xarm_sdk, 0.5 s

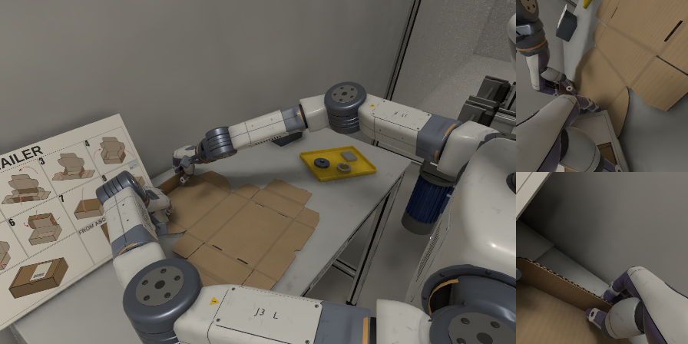R 787 -139 31, 18 0 -98, 98 -11 18, 0, tips 27 40 124, 18 53 123, 3 55 125, -13 57 121, -27 60 109. L 725 52 28, 35 2 -93, 0 100 2, 95, tips 20 8 124, 21 -105 123, 4 -99 125, -12 -108 120, -28 -121 88. Base. Camera 171 491 675, 41 -71 -57, -84 -54 7
right.set_servo_cartesian([787.1, -138.9, 30.8, 169.6, -1.2, 83.8])
right.set_gripper_position(0)
right.move_thumb(26.5, 39.8, 123.6)
right.move_index(17.9, 52.6, 122.6)
right.move_middle(3.0, 54.6, 125.1)
right.move_ring(-12.6, 57.1, 121.0)
right.move_little(-27.3, 59.6, 108.6)
left.set_servo_cartesian([724.6, 52.3, 27.7, 178.9, 20.8, 179.6])
left.set_gripper_position(838)
left.move_thumb(20.4, 8.0, 124.5)
left.move_index(21.1, -104.7, 123.0)
left.move_middle(3.9, -98.7, 125.1)
left.move_ring(-12.3, -107.7, 120.0)
left.move_little(-28.4, -120.9, 88.4)
base.move(0.0, 0.0, 0.0)

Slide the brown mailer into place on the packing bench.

right.set_servo_cartesian([797.0, -157.4, 33.2, 170.1, -0.6, 83.5])
right.move_thumb(22.1, 78.3, 100.7)
right.move_index(19.9, 38.4, 116.3)
right.move_middle(4.4, 42.3, 119.6)
right.move_ring(-11.8, 52.2, 119.2)
right.move_little(-27.6, 59.1, 108.5)
left.set_servo_cartesian([732.2, 65.7, 21.2, 179.3, 19.9, 181.3])
left.set_gripper_position(647)
left.move_thumb(15.8, 2.5, 126.1)
left.move_index(21.4, -91.1, 126.1)
left.move_middle(4.3, -95.7, 125.9)
left.move_ring(-12.3, -102.3, 122.3)
left.move_little(-29.1, -119.0, 90.4)
